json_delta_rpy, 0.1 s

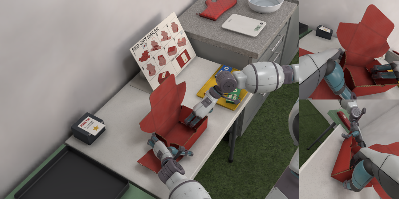R 607 -89 40, 39 2 -92, 20 98 10, 44, tips 21 24 153, 30 90 155, 6 88 154. L 618 87 38, 1 -83 -55, -100 -1 1, 119, tips 21 38 134, 29 -156 133, 6 -151 140. Base. Camera 22 942 1338, 46 -55 -69, -81 -58 -8

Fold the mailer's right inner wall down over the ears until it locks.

{"right": {"grip": 0.24, "thumb": {"thumb_x": 0.6, "thumb_y": 1.3, "thumb_z": 0.6}, "index": {"index_x": 0.0, "index_y": -1.1, "index_z": 0.0}}, "left": {"position": {"x": -0.1, "y": 0.9, "z": 0.4}}}
